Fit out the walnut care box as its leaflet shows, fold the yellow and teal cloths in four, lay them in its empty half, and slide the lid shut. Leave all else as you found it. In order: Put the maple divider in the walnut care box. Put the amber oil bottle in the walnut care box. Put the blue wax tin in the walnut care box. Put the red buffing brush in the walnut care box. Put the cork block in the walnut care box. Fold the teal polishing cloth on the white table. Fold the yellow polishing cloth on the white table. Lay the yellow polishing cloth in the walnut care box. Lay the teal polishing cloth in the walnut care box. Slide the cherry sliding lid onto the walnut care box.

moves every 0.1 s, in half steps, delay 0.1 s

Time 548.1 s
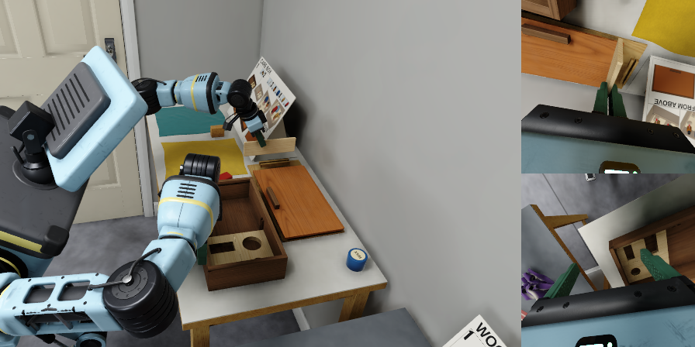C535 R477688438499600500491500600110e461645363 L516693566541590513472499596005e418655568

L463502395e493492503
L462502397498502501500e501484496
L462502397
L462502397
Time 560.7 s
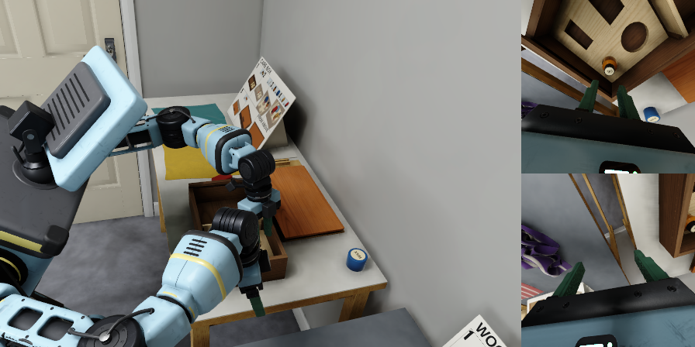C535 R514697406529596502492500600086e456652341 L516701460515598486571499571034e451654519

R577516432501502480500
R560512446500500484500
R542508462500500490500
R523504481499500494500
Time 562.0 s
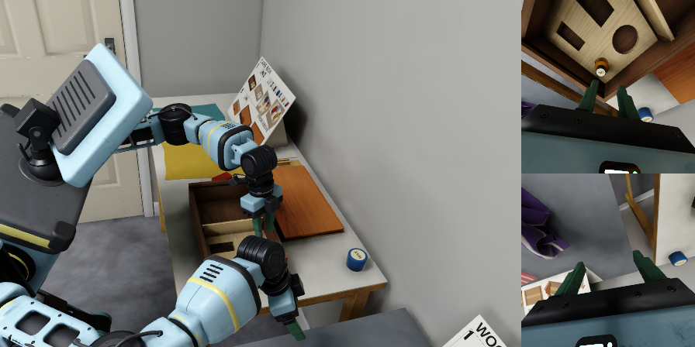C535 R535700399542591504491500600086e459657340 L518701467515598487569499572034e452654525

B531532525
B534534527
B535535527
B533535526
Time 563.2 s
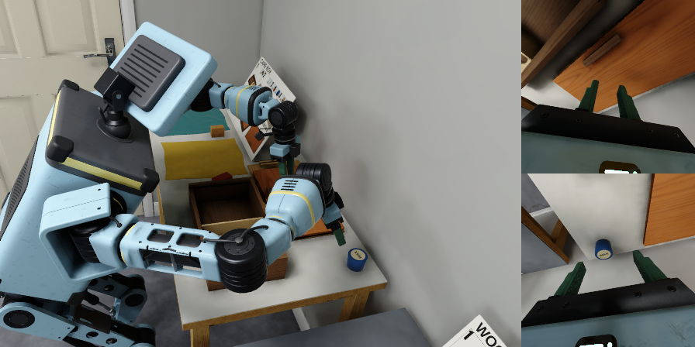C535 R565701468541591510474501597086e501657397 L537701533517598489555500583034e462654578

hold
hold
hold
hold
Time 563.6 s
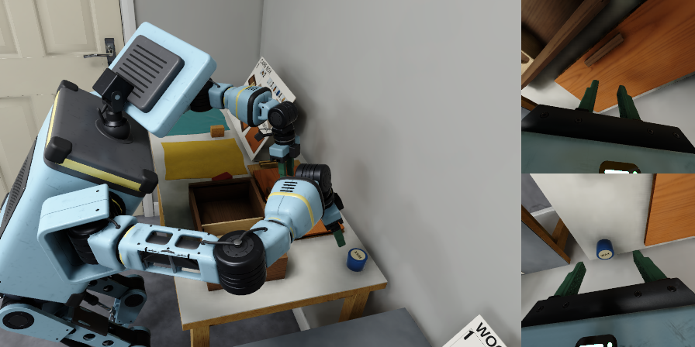C535 R565700467541591511474501597086e501657396 L537701532517598489556500583034e462654577

R502502499
R515512499
R533524501
R551540502
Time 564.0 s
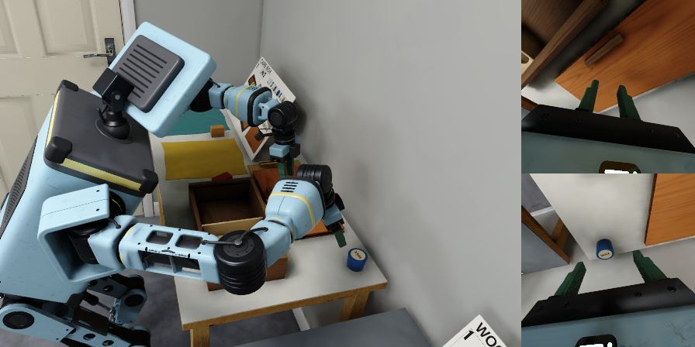C535 R567702467541591511474501597086e501658398 L537701532517598489556500583034e462654577

R564548500
R568554499
R564550500
R551540502
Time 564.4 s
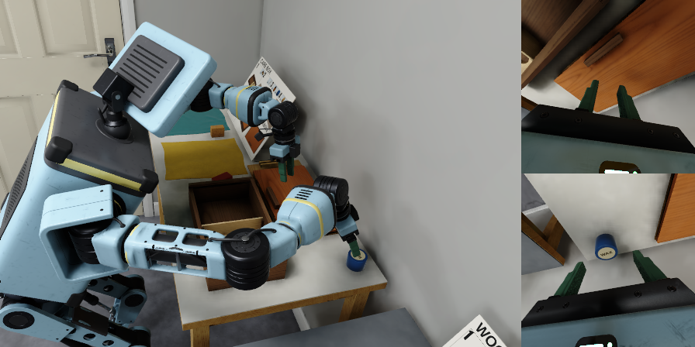C535 R579711467540591511474500597086e504662405 L537701532517598489556500583034e462654577

R536526502
R518512500
hold
hold
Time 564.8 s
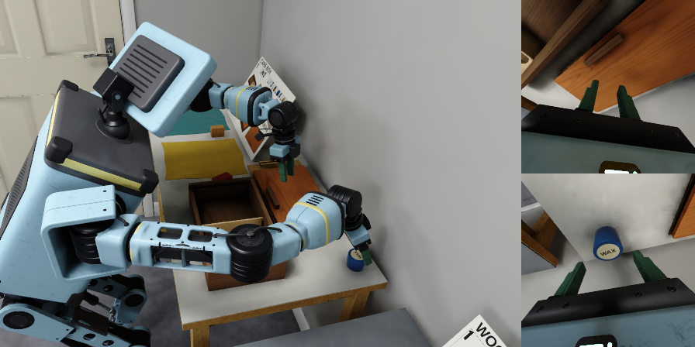C535 R587718467541591511474500597086e505666412 L537701532517598489556500583034e462654577

R500500500
R502504500
R501518504
R501534506502500500500
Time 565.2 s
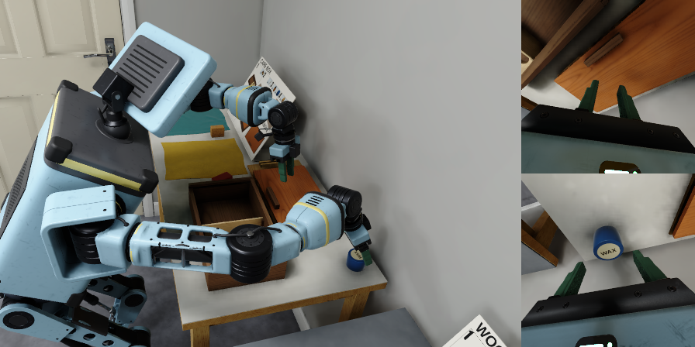C535 R587718467541591511474500597086e505666412 L537701532517598489556500583034e462654577

R501540504
R500538502
R500522500
R500508500
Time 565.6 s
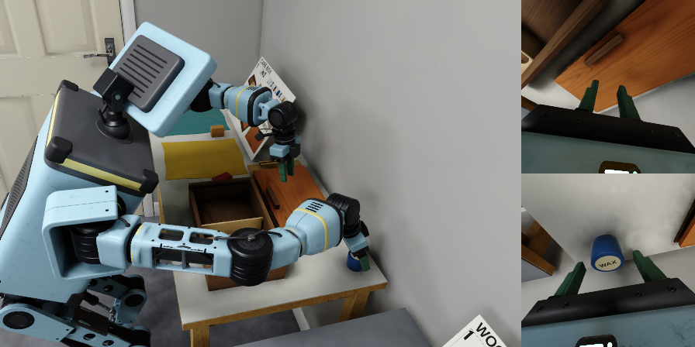C535 R587725468541591511474500597086e505670413 L537701532517598489556500583034e462654577

hold
R500500500500502500460
R500500500500502500460
R500500500500500500460
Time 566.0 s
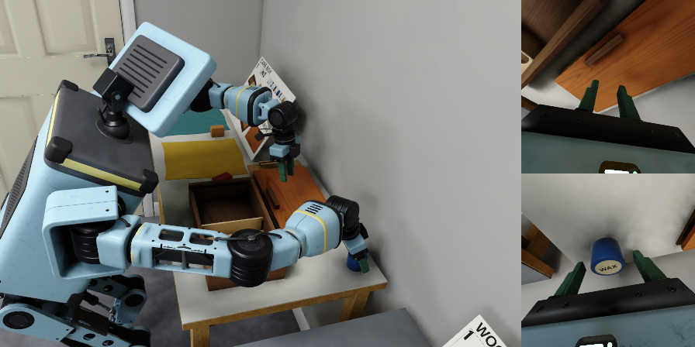C535 R587726468541591511474500597083e505671413 L537701532517598489556500583034e462654577

R500500500500498500460
R500500500500500500460
R500500500500500500490
R500500500500500500490
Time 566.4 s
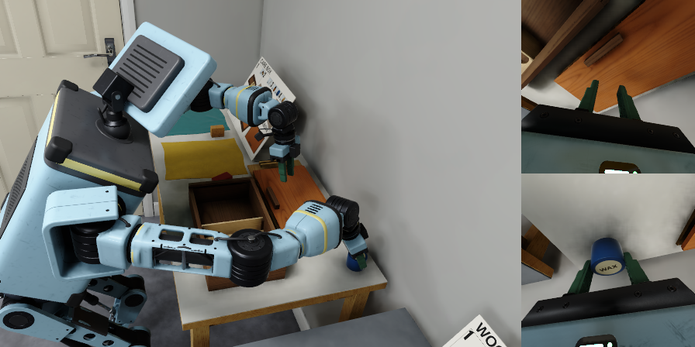C535 R587726468541591511474500597054e505671413 L537701532517598489556500583034e462654577

R500500500500500500490
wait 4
R500474500
R500446500
R500416500
R496404499
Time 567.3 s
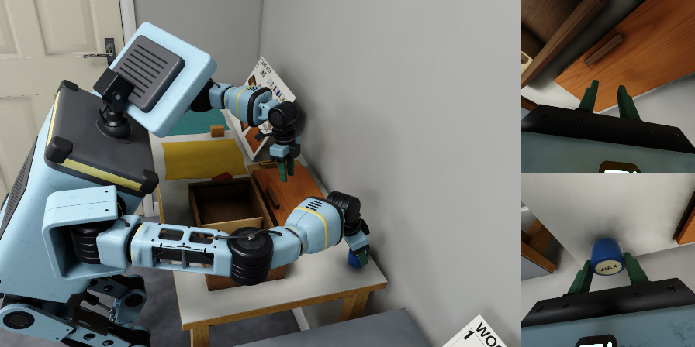C535 R587721468541591511474500597054e505668412 L537701532517598489556500583034e462654577

R481402502500496500500
R459418507500492500500
R427452512500486500500
R402486514500480502500
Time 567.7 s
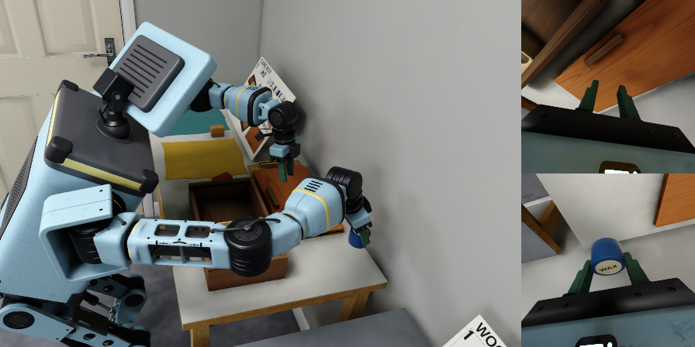C535 R583701469541590513471500596054e504659409 L537701532517598489556500583034e462654577

R390500515500478502500e483492432
R387502517500478502500e481494442
R385502518500478500500e482492453
R385504518500478502500
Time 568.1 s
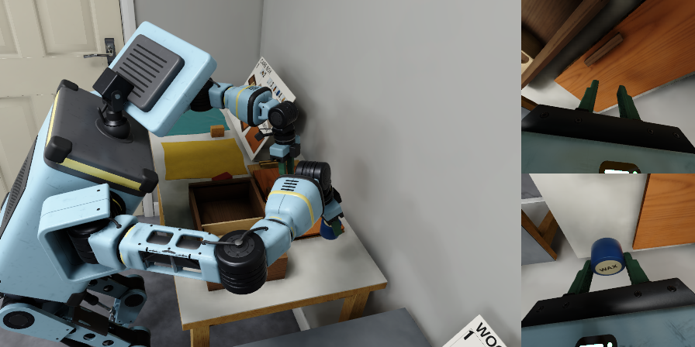C535 R560699472539590518457500590054e500657395 L537701532517598489556500583034e462653577

R387500517500478502500
R387502517500478502500
R387502519500476500500
R387504519500476500500
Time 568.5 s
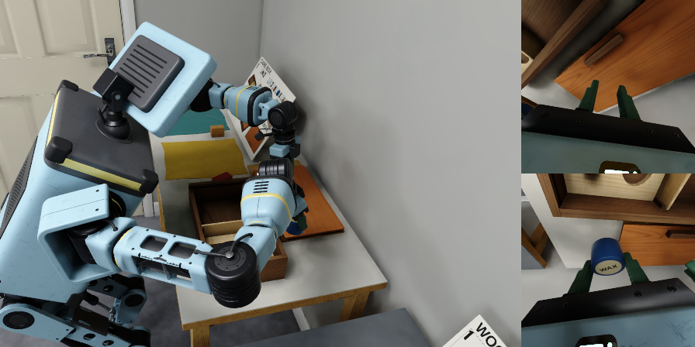C535 R533699476535591525442500581054e497656386 L537701532517598489556500583034e462654577

R391510518500478502500
R400522516500480502500e499500498
R436556512500488502500e502516499 Le500498500
R476584505e504536499 Le500500500
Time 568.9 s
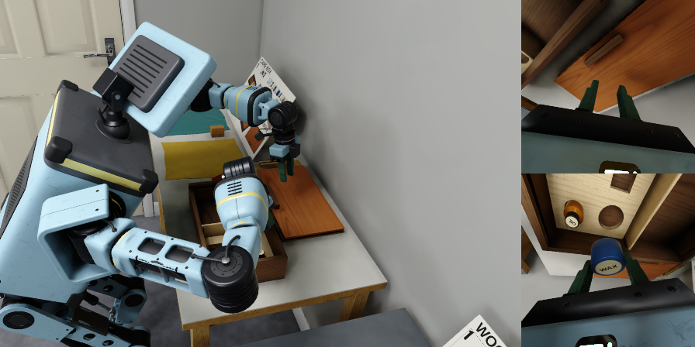C535 R513701479531590529431501572054e496656385 L537701532517598489556500583034e462654577

R496582501e504538499
R500560500
R500530500
hold
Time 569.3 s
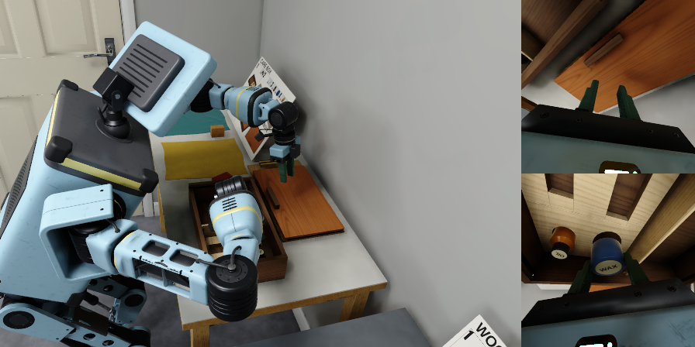C535 R510717479530591529430500571054e497663386 L537702532517598489556500583034e462654577

hold
R500500500
hold
R499506504
R501512506500498502500
R501514506
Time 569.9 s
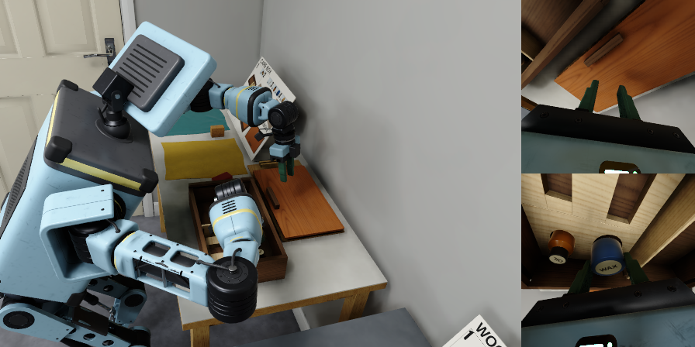C535 R510719479530591529430500571054e497664386 L537701532517598489556500583034e462654577

R501516502
R500520500
R498522500
R498514500
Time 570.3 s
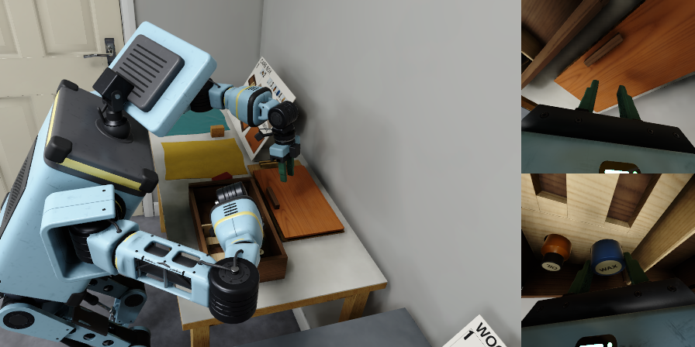C535 R510722480529591530429500570054e498666387 L537701532517598489556500583034e462654577

R500504500500500500512
hold
hold
hold
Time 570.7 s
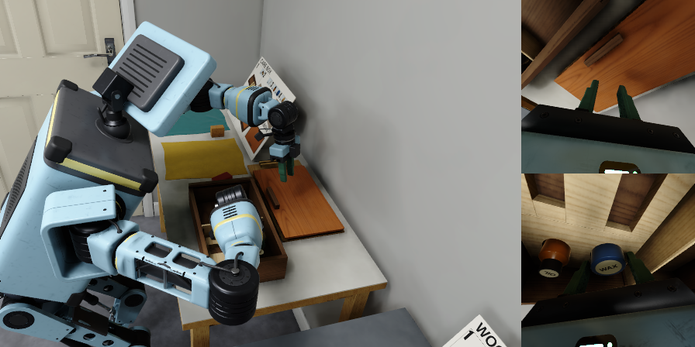C535 R510724480529591530429500571066e498667387 L537701532517598489556500583034e462654577

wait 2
R500482500 L485500521500488500500
R500460500500500502500 L469498544500474500505
R496440499489502510500 L451496569500462500500e454486574
R491428496479502522500 L440498582500454500504e444484581
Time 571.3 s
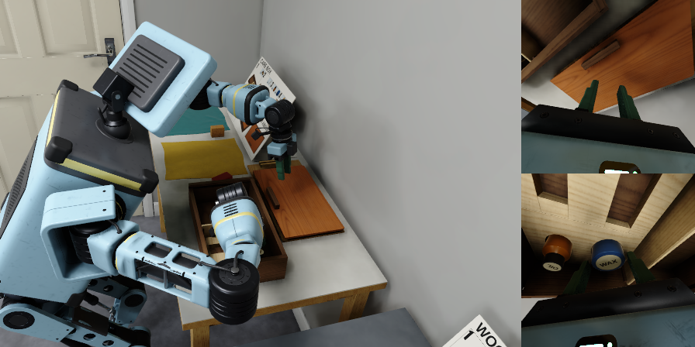C535 R510720480528591529429499571066e498665387 L534701536518598491548499588040e459654583

R487424495470500530500 L434498591500450500500e435488584
R485426492465498535500 L431498593500448502504e430490578
R487438495470498530500 L431494593500446502500e431488568
R491456496479500522500 L432496591500446502504
